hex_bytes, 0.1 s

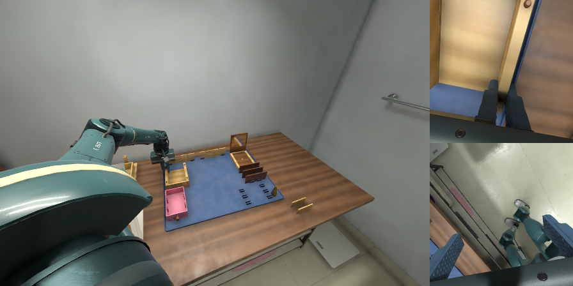R 432 203 -7, 0 100 -1, 0 -1 -100, 110. L -258 583 604, 0 100 0, -96 0 -28, 11. Base. Head 40 34. Camera 623, 0 56 83, 100 0 0

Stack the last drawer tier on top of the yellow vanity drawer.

80080080080080080000080080178D800800800FFF800800800800800
